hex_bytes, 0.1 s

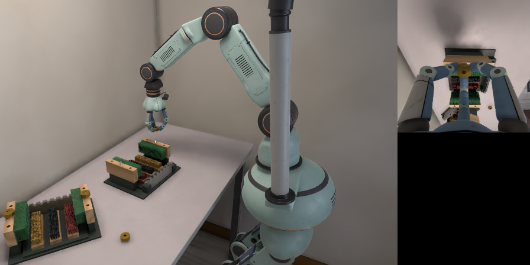R -180 546 1170, 1 100 1, 52 0 -85, 22, tips 0 -18 145, 16 10 145, -16 10 145. Base. Camera 714, 1 44 90, 100 -2 0

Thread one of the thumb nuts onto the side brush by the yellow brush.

7C98428458157FC697DA5800800800800800800800800800800800800
